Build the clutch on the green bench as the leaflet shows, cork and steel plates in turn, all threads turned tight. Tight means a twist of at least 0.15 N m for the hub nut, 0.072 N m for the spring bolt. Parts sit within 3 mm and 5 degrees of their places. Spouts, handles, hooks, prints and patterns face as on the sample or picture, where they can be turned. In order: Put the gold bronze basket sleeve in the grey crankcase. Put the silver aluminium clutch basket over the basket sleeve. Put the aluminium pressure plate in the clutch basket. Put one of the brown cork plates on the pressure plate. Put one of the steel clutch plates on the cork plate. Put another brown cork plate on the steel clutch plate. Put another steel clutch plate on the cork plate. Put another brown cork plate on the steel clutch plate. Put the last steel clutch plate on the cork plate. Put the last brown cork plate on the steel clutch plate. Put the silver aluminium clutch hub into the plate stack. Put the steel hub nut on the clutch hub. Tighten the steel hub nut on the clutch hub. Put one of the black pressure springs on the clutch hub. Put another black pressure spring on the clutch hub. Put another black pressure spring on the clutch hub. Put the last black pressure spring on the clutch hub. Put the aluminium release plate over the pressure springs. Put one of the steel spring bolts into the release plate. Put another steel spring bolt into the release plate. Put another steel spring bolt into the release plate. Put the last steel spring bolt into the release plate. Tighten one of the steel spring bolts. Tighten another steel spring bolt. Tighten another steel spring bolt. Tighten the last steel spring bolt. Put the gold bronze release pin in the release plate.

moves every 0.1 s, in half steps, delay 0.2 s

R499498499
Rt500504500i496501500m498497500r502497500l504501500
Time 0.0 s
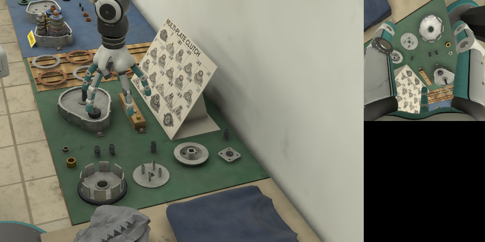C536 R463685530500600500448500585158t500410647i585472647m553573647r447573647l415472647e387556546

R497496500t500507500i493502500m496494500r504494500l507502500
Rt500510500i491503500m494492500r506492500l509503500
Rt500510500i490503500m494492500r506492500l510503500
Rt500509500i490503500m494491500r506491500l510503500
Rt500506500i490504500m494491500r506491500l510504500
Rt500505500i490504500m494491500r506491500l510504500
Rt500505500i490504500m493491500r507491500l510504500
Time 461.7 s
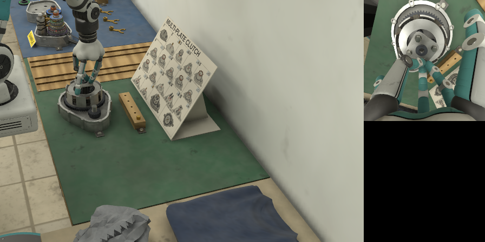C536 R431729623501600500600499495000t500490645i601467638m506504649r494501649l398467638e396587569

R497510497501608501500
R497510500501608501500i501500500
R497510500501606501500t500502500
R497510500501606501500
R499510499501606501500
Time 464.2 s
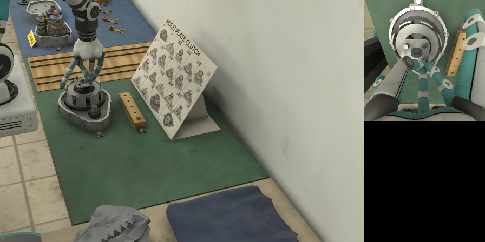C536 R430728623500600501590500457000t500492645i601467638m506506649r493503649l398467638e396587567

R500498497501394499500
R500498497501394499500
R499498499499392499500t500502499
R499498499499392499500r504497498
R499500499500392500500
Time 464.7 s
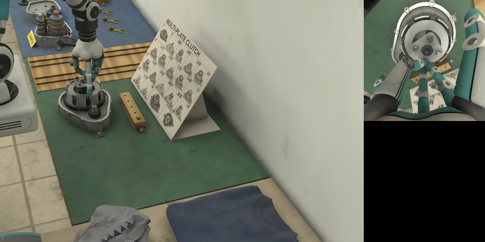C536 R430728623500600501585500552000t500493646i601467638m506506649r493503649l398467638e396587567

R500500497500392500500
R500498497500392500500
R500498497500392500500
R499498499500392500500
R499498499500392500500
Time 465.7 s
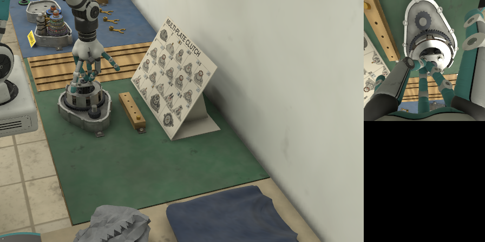C536 R430728623500600501417500556000t500493645i601467638m506506649r493504649l398467638e396587567

R499498499500392500500
R500498497500394500500
R500498497500408500500
R499498496500428500500
R500498497500458500500
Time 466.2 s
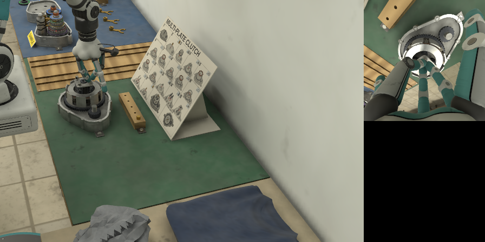C536 R430728623500600500408500462000t500493645i601467638m506506649r493504649l398467638e396587568

hold
R499498499
hold
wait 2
R500508497
R500518497501504499500
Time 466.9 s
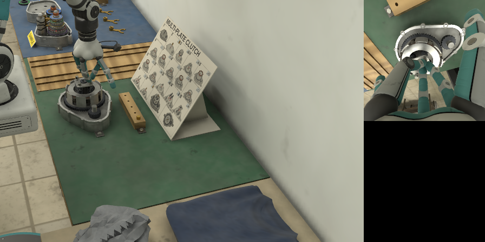C536 R430728623500600500420500439000t500493645i601467638m506506649r493504649l398467638e396587568

R500514497500528500500
R500510497500558500500t500502499
R501510499500584500500
R500510497500600500500
R500510497500606500500
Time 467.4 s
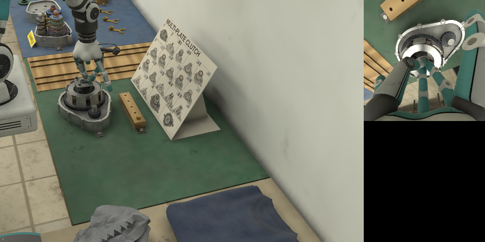C536 R430730623500600500410500457000t500492646i601467638m506505649r493503649l398467638e396587569

R501510496500608500500
R501510496500610500500
R501510496500610500500r504498498
R501510496500608500500t500502499
R500510494501608501500
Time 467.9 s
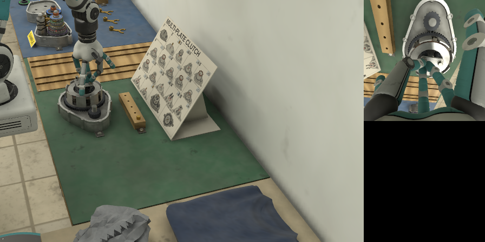C536 R430730623500600500408500540000t500492646i601467638m506505649r493503649l398467638e396587569

R500510494500610503500t500504498i501500499m494497498r506496498l499499499
R500510494499610501500t500505498i503499498m494496498r506496497l497499498
R499512496499608501500i504499498m493495498l496499497
R497512494499608501500i504499498r506497497l497499497
R499512493499610501500m493495497r507497497l498499498
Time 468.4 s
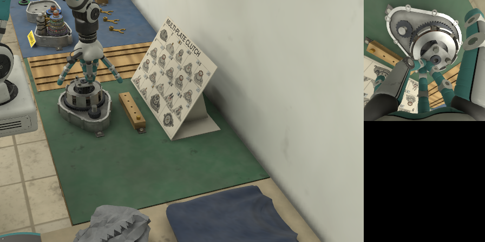C536 R430730623500600501494499600000t500492646i602467637m506505649r494502649l398467638e396587569

R497514494499610501500i501500499
R496514493500610503500t500506497m493495496
R496514493500608503500l499500499
R496516493499608501500r508496497
R494516494499610501500
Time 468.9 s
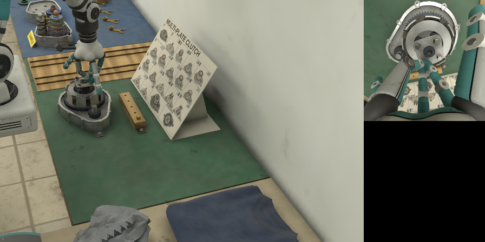C536 R431730623501600501581499559000t500492646i606466635m505503650r493502649l394466635e396587569

R494516494500610503500m493494496
R494516494501608501500
R496516496501608501500r508496496
R494518497500610503500
R494518497500610503500
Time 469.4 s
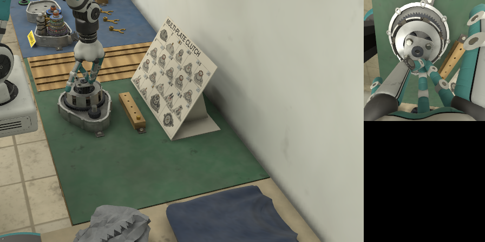C536 R431730623501600501593500464000t500492646i606466635m506503650r494502650l394466634e396587569

R496518499500610503500
R494518500501610501500
R496518501500606500500t500506497
R497518500500594500500t500507496m489495495r507493495l500500501
R497518500501576501500t500506497m490496496r505494496
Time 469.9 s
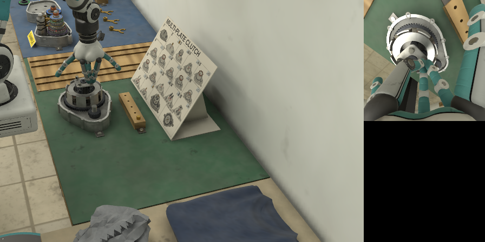C536 R431730622500600501520501402000t500493646i606466635m508502650r495504650l394466634e397587569

R499518501501544501500
Rl499500499
Rl498499498
hold
R499514501l500499500
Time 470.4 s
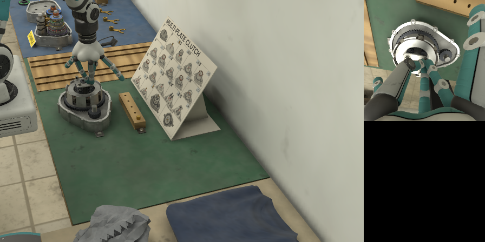C536 R430730622500600500467500406000t500494646i606466635m509502650r498505650l393466635e397587569

R499498501l501500501
R499482501500496500500l501500501
R499482501500474500500l499500499
R499488499501444499500t500506497m490495496r507493496
R497496497501418499500t500507496i499500501m490494495r507492495l499500499
